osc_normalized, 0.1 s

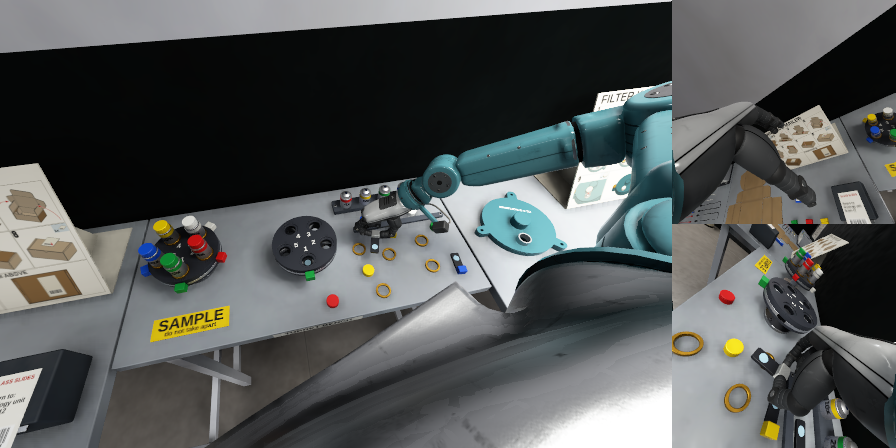R 364 -308 46, 0 0 -100, 60 80 0, 7, tips 18 31 107, 18 61 108, 6 44 64. L 446 351 529, 0 0 -100, -100 0 0, 96, tips 15 12 123, 21 -106 124, 4 -106 125. Base. Head -31 54. Camera 105 -38 587, 51 -31 -81, -52 -85 0

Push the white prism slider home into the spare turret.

[0.140, 0.035, 0.024, -0.001, 0.002, -0.076, 1.00, 0.000, 0.000, 0.000, 0.000, 0.000, 0.000, 0.000, 0.000, 0.000, 0.000, 0.000, 0.000, 0.000, 0.000, 0.000, -1.00, 0.000, 0.000, 0.000, 0.000, 0.000, 0.000, 0.000, 0.000, 0.000, 0.000, 0.000, 0.000, 0.000, 0.000]
